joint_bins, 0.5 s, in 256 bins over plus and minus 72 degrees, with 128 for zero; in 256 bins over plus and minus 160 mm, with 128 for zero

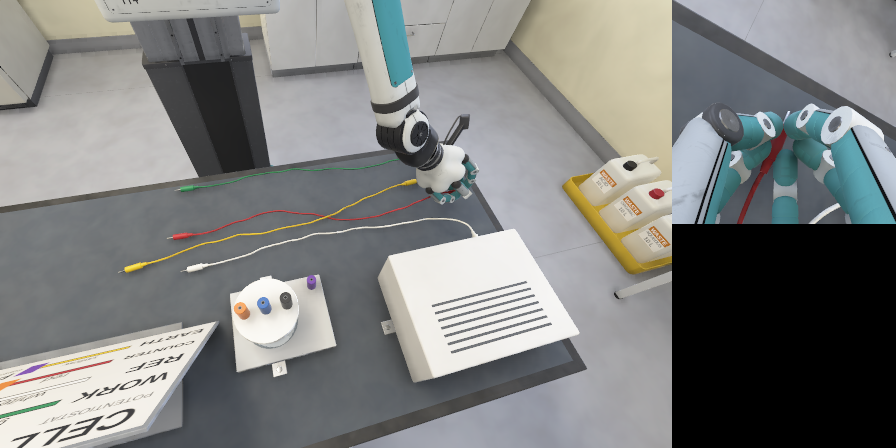R joints -40 64 86 103 30 -31, 520 544 909, 9 71 -70, 92 -33 -22, 15, tips 0 -15 146, 14 -5 147, 9 12 147, -9 15 147, -16 -6 147. Torso joints 835. Base. Camera 853 133 1444, -48 18 -86, 25 97 6

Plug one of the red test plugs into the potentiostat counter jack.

126 124 131 127 123 134 17 128 128 128 128 128 128 128 128 128 128 127 127 130 129 127 128 128 128 128
